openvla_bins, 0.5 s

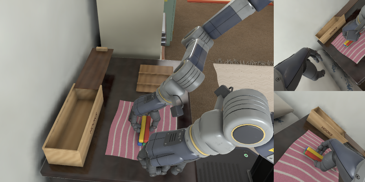R 24 119 786, 0 76 65, -99 -7 8, 25, tips 15 24 124, 25 65 125, 6 65 125, -10 43 56, -22 42 51. L 59 167 533, -1 77 64, 96 19 -22, 34, tips 15 -23 124, 24 -71 125, 6 -71 125, -10 -40 66, -21 -39 60. Base. Camera 626, 0 -76 -64

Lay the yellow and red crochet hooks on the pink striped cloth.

128 128 128 128 128 128 76 127 117 131 129 135 129 128 134 129 128 128 128 128 128 128 116 126 146 128 128 128 90 128 128 128 128 128 128 128 128 128 128 128 128 128 128 128 128 128 128
